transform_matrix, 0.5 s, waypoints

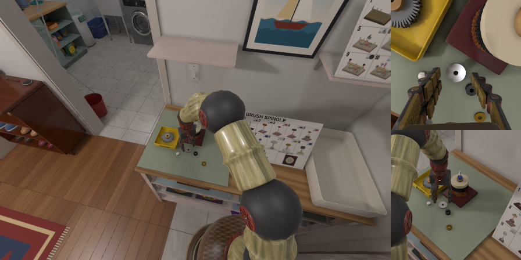R 588 264 896, 0 0 -100, 40 -92 0, 57. Camera 54 199 1769, 60 2 -80, 4 -100 0
matrix: 0.917 0.399 -0.002 0.588 0.399 -0.917 -0.003 0.264 -0.003 0.002 -1.000 0.896; gripper: 0.057

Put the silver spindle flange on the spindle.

matrix: 0.917 0.399 -0.001 0.588 0.399 -0.917 -0.003 0.263 -0.002 0.002 -1.000 0.859
